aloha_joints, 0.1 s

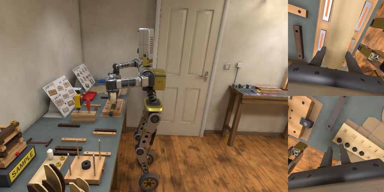R joints 81 82 -84 124 -92 88 1, 338 -337 144, 0 1 -100, 66 -75 0, 21. L joints 86 20 -94 111 85 -86 1, 349 18 119, 0 0 -100, -100 1 0, 57. Torso joints 465. Base. Camera 228 1566 742, -10 -93 -35, -99 9 5
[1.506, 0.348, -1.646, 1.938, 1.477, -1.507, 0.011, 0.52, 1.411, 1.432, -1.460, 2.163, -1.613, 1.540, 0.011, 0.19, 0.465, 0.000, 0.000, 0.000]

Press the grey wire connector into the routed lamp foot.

[1.459, 0.322, -1.710, 1.905, 1.406, -1.442, -0.044, 0.42, 1.412, 1.526, -1.447, 2.078, -1.593, 1.547, -0.009, 0.19, 0.465, 0.000, 0.000, 0.000]
